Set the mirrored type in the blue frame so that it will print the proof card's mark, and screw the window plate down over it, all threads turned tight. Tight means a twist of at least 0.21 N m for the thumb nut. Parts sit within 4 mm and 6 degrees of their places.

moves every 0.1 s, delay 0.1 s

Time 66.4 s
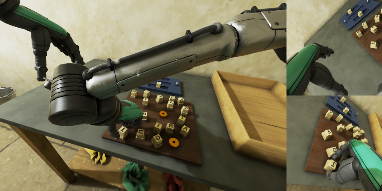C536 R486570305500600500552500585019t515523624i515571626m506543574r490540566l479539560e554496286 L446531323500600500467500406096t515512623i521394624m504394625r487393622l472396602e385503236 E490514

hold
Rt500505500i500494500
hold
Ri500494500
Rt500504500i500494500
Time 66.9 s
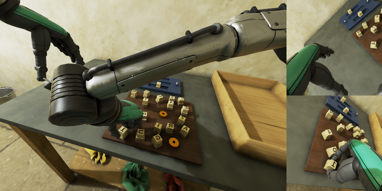C536 R486570305500600500552500586013t515527624i515566626m506543574r490540566l479539560e554496286 L446531323500600500467500406096t515512623i521394624m504394625r487393622l472396602e385503236 E490514

Rt500504500i501494500
Ri501494500
Rt500501500i500497500
Rt501506498i501492497m500500499r500500499l500500499
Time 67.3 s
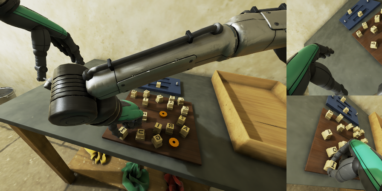C536 R486570305500600500552500586008t515529624i516562626m506544574r490540566l479539560e554496286 L446531323500600500467500406096t515512623i521394624m504394625r487393622l472396602e385503236 E490514

Rt501514496i502485495m500500497r500500497l501500497
Rt502520493i503480492
R500495499i503482493m500500497r500500497l501501497
R500486499t502521494i503481493m500500497r500500497l501501497
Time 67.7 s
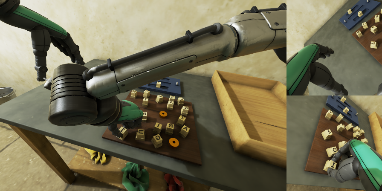C536 R486570305500600500552500586006t515530624i516559625m506544572r490540563l479539557e554496286 L446531323500600500467500406096t515512623i521394624m504394625r487393622l472396602e385503236 E490514

R500478500t502520494m500500497e504490494
R501476501m500500497r500500497l500500498e504489493
R503479504i504480492m500500497r500500497l500500498
R507486511500499500500
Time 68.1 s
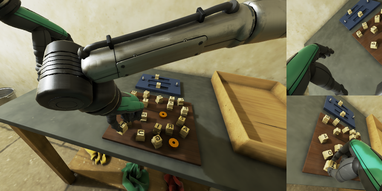C536 R486562306500600500552500586006t515531624i515560626m507544568r490540560l479540554e556493284 L446532324500600500467500406096t515512623i521394624m504394625r487393622l472396602e385503236 E490514

R512491521500498500500m500500497r500501497l500501498
R517494529501497500500
R522495536501495500500m500500497
R526496543501494500500t503519494m500501498r500501499l500501499
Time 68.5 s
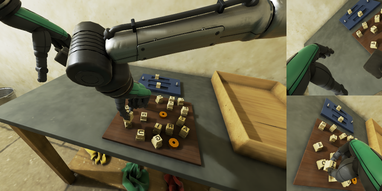C536 R492559315500600500549500587006t514531624i518560626m507544565r490541557l479541552e562493284 L446532324500600500467500406096t515512623i521394624m504394625r487393622l472396602e385503236 E490514

R530497550500494500500e528509499
R532498554500494500500e526509498
R533499556501494500500t504520493m500500499r499501499e523511499
R533500557501494500500e520514501
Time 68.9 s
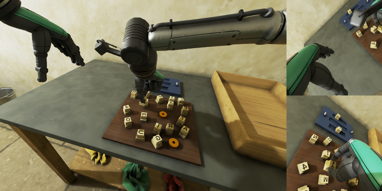C536 R504557335500600499541501591006t514531624i518560626m507545563r490542557l478541551e573497284 L446532324500600500467500406096t515512623i521394624m504394625r487393622l472396602e385503236 E490514

R533500557501494500500e516513501
R534499557501494500500
R533500555501494500500
R530502552501494501500t505519494r500501500
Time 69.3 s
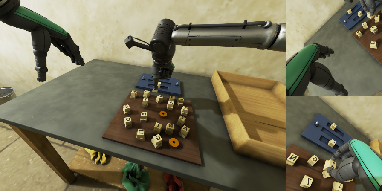C536 R518557358500600500534500594006t515531624i518560626m507545562r490542556l478541551e579502284 L446532323500600500467500406096t515512623i521394624m504394625r487393622l472396602e385503236 E490514

R526504545501495501500
R522505538501496500500e496510506
R516506529501496500500e494507506
R511507521
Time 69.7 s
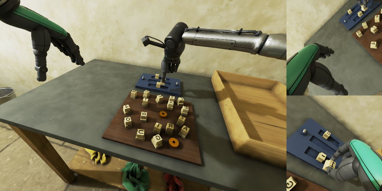C536 R529559375500600499527501596006t517531624i518560626m507545562r490543556l478541551e580508287 L446531323500600500467500406096t515512623i521394624m504394625r487393622l472396602e385503236 E490514

R506507512
R502503505501499500500
R500500501
hold
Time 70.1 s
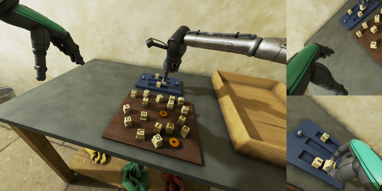C536 R531561379500600500525500597006t517531624i518560626m507545562r490543556l478541551e578510288 L446531323500600500467500406096t515512623i521394624m504394625r487393622l472396602e385503236 E490514

hold
R497500501501503497500
R496500502501505494500
R496501502500504494500
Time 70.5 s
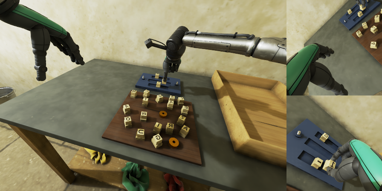C536 R531561380502600501527499596006t517531624i518560626m507545562r490543556l478541551e578510288 L446531323500600500467500406096t515512623i521394624m504394625r487393622l472396602e385503236 E490514

R498504500
R501508500
R501512499
R500512499
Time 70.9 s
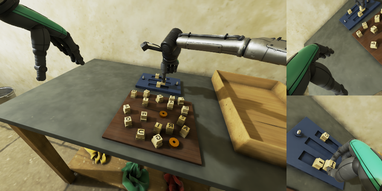C536 R530564380506600500529498596006t517531624i518560626m507545562r490543556l478541551e574510289 L446531323500600500467500406096t515512623i521394624m504394625r487393622l472396602e385503236 E490514

R499511499
R500509500
R500508500
R499505500
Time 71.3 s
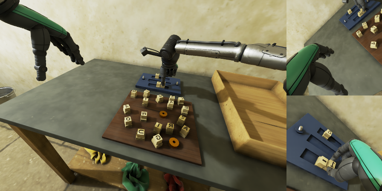C536 R530568380506600500529498596006t517531624i518560626m507545562r490543556l478541551e575512290 L446531323500600500467500406096t515512623i521394624m504394625r487393622l472396602e385503236 E490514

R497503500
R497502500
hold
hold
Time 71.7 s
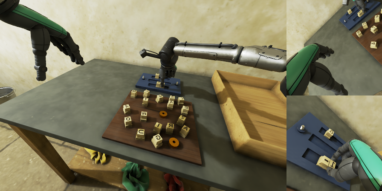C536 R529570380506600500529498596006t517531624i518560626m507545562r490543556l478541551e574512290 L446531323500600500467500406096t515512623i521394624m504394625r487393622l472396602e385503236 E490514

hold
Rt502510497i500490496
R500500500t501500500i500499500
Rt500499500i500501500
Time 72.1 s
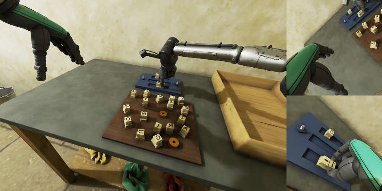C536 R529570380506600500529498596007t517530624i518560626m507545562r490543556l478541551e574513291 L446531323500600500467500406096t515512623i521394624m504394625r487393622l472396602e385503236 E490514

Rt500498500i501501500
Rt500498500i500502500
Rt500498500i500502500
Rt499493500i499509500m500499504r500499502l500499501
Rt499494500i498508499m500499506r500498506l501498505
Rt499496500r500499505l500499504
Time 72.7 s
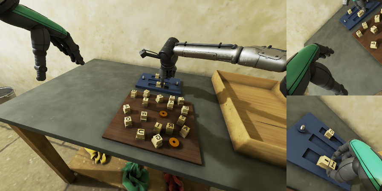C536 R529570380506600500529498596013t517526624i518565626m507544563r490543557l478541551e574513290 L446531323500600500467500406096t515512623i521394624m504394625r487393622l472396602e385503236 E490514

Rt499499500i498502500m500500506r500499503l500499503
Ri499501500m500500506r500500502l500500502
R500499500r500500502
R500497500r500500502l501500502
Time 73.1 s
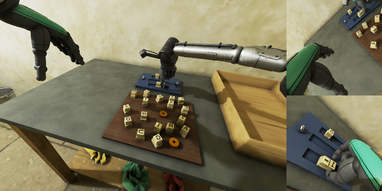C536 R529570380506600500529498596020t516522624i516571626m507543571r490541562l478540556e574513291 L446531323500600500467500406096t515512623i521394624m504394625r487393622l472396602e385503236 E490514

R500495500m500500501r500500502
R500490500r500500502l500500502
R500484499l500500502e498493499
R500482498500498500500e502490496
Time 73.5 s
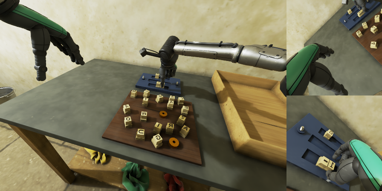C536 R529568380506600500529498596020t516522624i516571625m507543574r490541564l479539558e574512290 L446531323500600500467500406096t515512623i521394624m504394625r487393622l472396602e385503236 E490514

R501484495500494500500r500499501
R502490490500488500500
R502492486500482501500
R503494481500476501500
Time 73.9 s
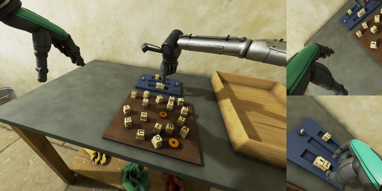C536 R529563379506600501521498598020t516522624i516571625m507543574r490540566l478539559e577510289 L446532324500600500467500406096t515512623i521394624m504394625r487393622l472396602e385503236 E490514

R504494476500470501500
R505495472500464501500e540506479
R505496469499461501500
R505498468499459501500
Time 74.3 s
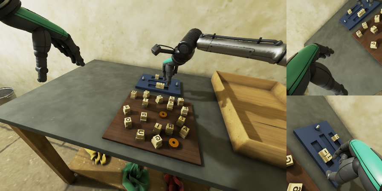C536 R531561370505600503481498598020t516522624i516571625m507543574r490540566l478539560e591511282 L446532324500600500467500406096t515512623i521394624m504394625r487393622l472396602e385503236 E490514

R505499468499458501500
R505500468499458501500
R504500468499458501500
R505500468498458500500e509512495
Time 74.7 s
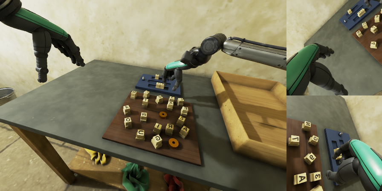C536 R532560357502600504431498572020t516522624i516571625m507543574r490540566l478539560e603518275 L446532324500600500467500406096t515512623i521394624m504394625r487393622l472396602e385503236 E490514

R505500469498458500500e504508498
R504500469498458500500e501506500
R504499469498457500500
R504500467498457500500
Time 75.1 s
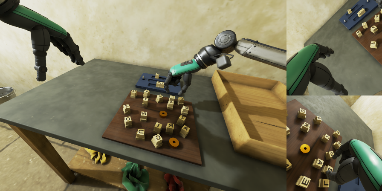C536 R534560344500600504403499522020t516522624i516571625m507543574r490540566l478539560e606522273 L446531323500600500467500406096t515512623i521394624m504394625r487393622l472396602e385503236 E490514

R504502467498457499500
R504503469498459499500e492500508
R504503471498461499500
R503503473498465499500
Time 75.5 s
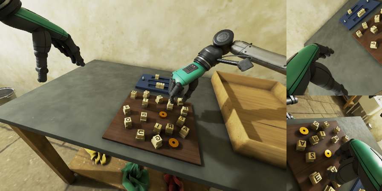C536 R536561332499600502407500465020t516522624i516571625m507543574r490540566l478539560e604524275 L446532324500600500467500406096t515512623i521394624m504394625r487393622l472396602e385503236 E490514

R503503477498469499500
R502505481499475499500
R502507486499482499500
R501506491499489499500
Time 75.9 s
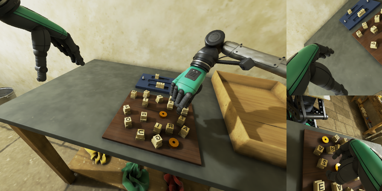C536 R537562322499600501430500428020t516522624i516571625m507543574r490540566l478539560e602524278 L446532324500600500467500406096t515512623i521394624m504394625r487393622l472396602e385503236 E490514

R501503496499495499500
hold
hold
R500500500500500500500
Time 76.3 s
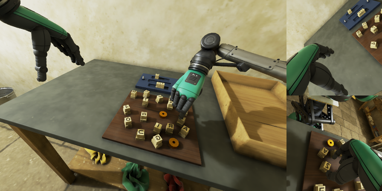C536 R537564320500600500438500422020t516522624i516571625m507543574r490540566l478539560e601525278 L446532324500600500467500406096t515512623i521394624m504394625r487393622l472396602e385503236 E490514

hold
R501505499
R502510499
R502513499e503501497
R501513499
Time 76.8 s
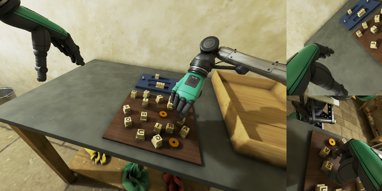C536 R538566320500600500438500422020t516522624i516571625m507543574r490540566l478539560e601525278 L446532324500600500467500406096t515512623i521394624m504394625r487393622l472396602e385503236 E490514

R500510499
R500508500
hold
R501501500
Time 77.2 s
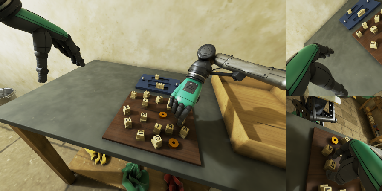C536 R538571320500600500438500422020t516522624i516571625m507543574r490540566l478539560e602527278 L446532324500600500467500406096t515512623i521394624m504394625r487393622l472396602e385503236 E490514

hold
hold
hold
Rt499505500i499496500
hold
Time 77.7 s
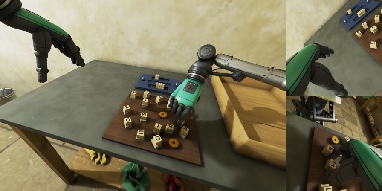C536 R538571320500600500438500422020t516522624i515571625m507543574r490540566l478539560e602527278 L446532324500600500467500406096t515512623i521394624m504394625r487393622l472396602e385503236 E490514

Ri500495500
Rt500504500i500495500
Rt500504500i500495500
Rt500504500i500495500
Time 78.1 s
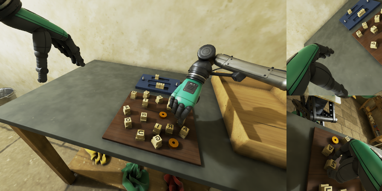C536 R538571320500600500438500422011t515528624i515566625m507543574r490540566l478539560e602527278 L446532324500600500467500406096t515512623i521394624m504394625r487393622l472396602e385503236 E490514

Rt500504500i501495500
Rt500504500i501495500
Rt501504499i501495499
Rt501512496i502488496m500500498r500500498l501500498
Rt502519493i503482492m500500497r500500497
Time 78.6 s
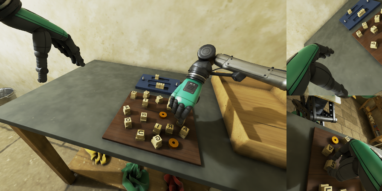C536 R538571320500600500438500422007t515530625i516562626m507543574r490540566l478539560e602527278 L446532324500600500467500406096t515512623i521394624m504394625r487393622l472396602e385503236 E490514

Rt502520493i503481492m500500497l501500497
R500495500t502520493i503481493m500500497r500500497
R500486500m500500497r500500497l501500498
R499478500m500500497l500500498
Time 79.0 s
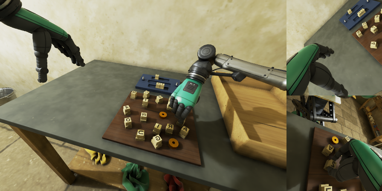C536 R538571320500600500438500422005t515532624i516561625m507544570r490540563l479540557e602527278 L446532324500600500467500406096t515512623i521394624m504394625r487393622l472396602e385503236 E490514

R499476500i503480493m500500497r500500497l500500498
R499479502500503500500
R498486507500508500500m500500497r500501497l500501498
R496492512500515500500
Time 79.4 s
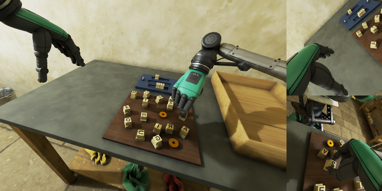C536 R538562321500600500437500422005t515532624i517561626m507544567r490540560l479540554e601524278 L446532324500600500467500406096t515512623i521394624m504394625r487393622l472396602e385503236 E490514

R494495516500521500500i502480492m500500497r500501498l500501498e500495500
R493495521500527500500e502494497
R492496525500532500500
R491496529500536500500t503519493m500501499r500501499l500501499
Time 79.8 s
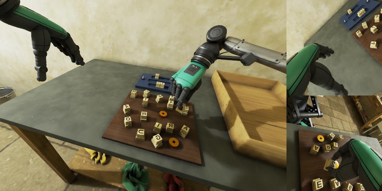C536 R536559326500600500418500442005t515532624i517561626m507544564r490541557l478541552e601522278 L446532323500600500467500406096t515512623i521394624m504394625r487393622l472396602e385503236 E490514

R491499530500538500500
R490499532501540500500e503497497
R489499532501541500500r499501499e502493497
R489499532501541501500e501492497
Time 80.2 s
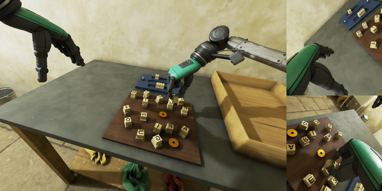C536 R532558339501600499400500491006t515532624i517561626m507545563r490542556l478542551e602522277 L446532324500600500467500406096t515512623i521394624m504394625r487393622l472396602e385503236 E490514

R489499532501540501500e498490499
R489499532501540500500
R489500532501541500500
R489500533501541500500
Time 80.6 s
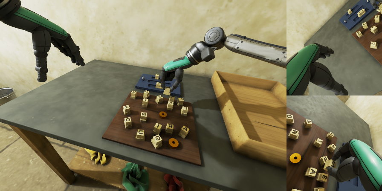C536 R528558352500600499411500546006t515532624i517561626m507545563r490542556l478542551e600518278 L446532324500600500467500406096t515512623i521394624m504394625r487393622l472396602e385503236 E490514

R489500532501541500500
R489501532501540499500e472481513
R489502532501540499500t504519494r500501500e466480514
R489502532501540499500e459481515
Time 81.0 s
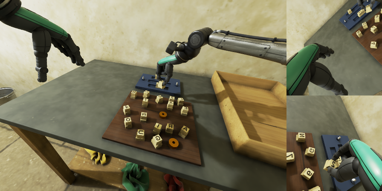C536 R523558365500600499450501586006t515532624i517561626m507545563r490542556l478542551e592512282 L446532324500600500467500406096t515512623i521394624m504394625r487393622l472396602e385503236 E490514

R490503530501538499500e456487516
R491504526501533499500e458495515
R493504522501528500500e461497512
R495507517500522499500
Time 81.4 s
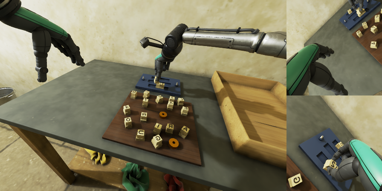C536 R520559377499600500499500600006t517532624i517561626m507545563r490543556l478542551e576507288 L446532324500600500467500406096t515512623i521394624m504394625r487393622l472396602e385503236 E490514

R496506513500517499500
R497507507500510499500
R499504503501505500500
hold
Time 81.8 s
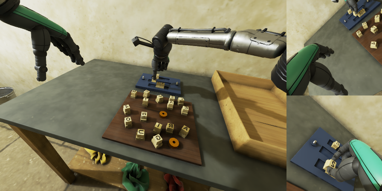C536 R518562383500600499523501597006t517532624i517561626m507545563r490543556l478542551e565507291 L446531323500600500467500406096t515512623i521394624m504394625r487393622l472396602e385503236 E490514

hold
hold
R500501500501500497500
R500503500502500495500
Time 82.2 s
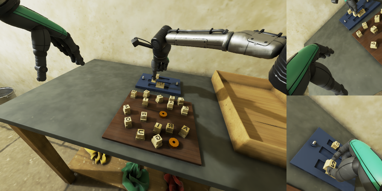C536 R518562383500600500525500597006t517532624i516561626m507545563r490543556l478542551e564508291 L446531323500600500467500406096t515512623i521394624m504394625r487393622l472396602e385503236 E490514

R500508500
R500512499
R500513499
R500511499
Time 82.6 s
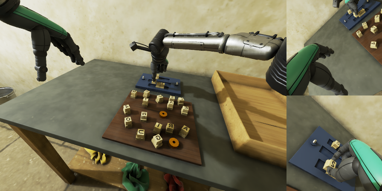C536 R518565383504600502525497597006t517532624i516561626m507545563r490543556l478542551e564508291 L446531323500600500467500406096t515512623i521394624m504394625r487393622l472396602e385503236 E490514

R500509500
R501507500
R503505499
R504504498
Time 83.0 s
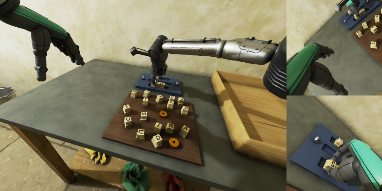C536 R518569383504600502525497597006t517532624i517561626m507545563r490543556l478542551e564510292 L446531323500600500467500406096t515512623i521394624m504394625r487393622l472396602e385503236 E490514

hold
R502501500
hold
hold
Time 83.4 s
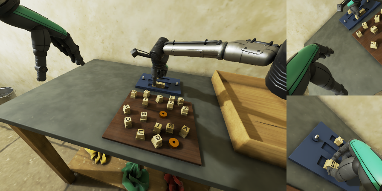C536 R519570383504600502525497597006t517532624i517561626m507545563r490543556l478542551e565510292 L446531323500600500467500406096t515512623i521394624m504394625r487393622l472396602e385503236 E490514

hold
Rt500510497i501490497
Rt499500500i500499500
Rt500499500i500501500
Rt500498500i500502500
Rt500498500i500502500
Rt500498500i500502500
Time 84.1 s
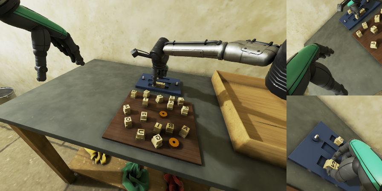C536 R519570383504600502525497597010t517529624i516563626m507545563r490543556l478542551e565510292 L446531323500600500467500406096t515512623i521394624m504394625r487393622l472396602e385503236 E490514

Rt500493500i500508500m500499504r500498503l501498502
Rt499494500i499507500m500498507r500497504l500499503
Rm500498508r500498506l501498506
Rm499500506
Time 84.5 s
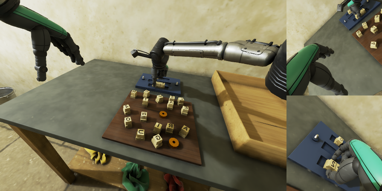C536 R519570383504600502525497597018t516523624i516570626m507543568r490541559l478540554e565510292 L446531323500600500467500406096t515512623i521394624m504394625r487393622l472396602e385503236 E490514

Rt499500500m499501505l500500503
Rm500500502r500500502l500500502
R500499499m500500502r500500502l500500502
Rr500500502
R500497500m500501501r500500502
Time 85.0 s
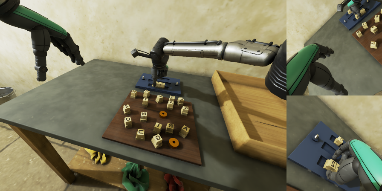C536 R519570383504600502525497597019t515523624i515571626m506543573r490540564l478540558e565510292 L446531323500600500467500406096t515512623i521394624m504394625r487393622l472396602e385503236 E490514

R500495500
R500490500
R500484499r500500501
R498481497500499500500e500491496
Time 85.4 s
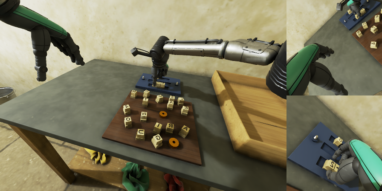C536 R519569383504600502525497597019t515523624i515571626m506544574r490540565l478539559e565510292 L446531323500600500467500406096t515512623i521394624m504394625r487393622l472396602e385503236 E490514

R495483492500497500500e502488495
R491487484500494500500
R485489475500491501500
R479494464499487501500
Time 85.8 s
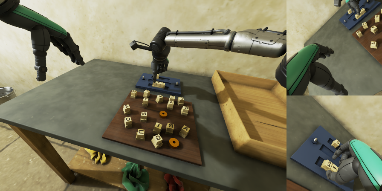C536 R517562380504600502521497598019t515523624i515571626m506544574r490540566l478539559e567506290 L446531323500600500467500406096t515512623i521394624m504394625r487393622l472396602e386503236 E490514

R474496456499483501500
R470497449499480501500e519489489
R466499444498479501500e515489489
R465499442498479501500e511491491
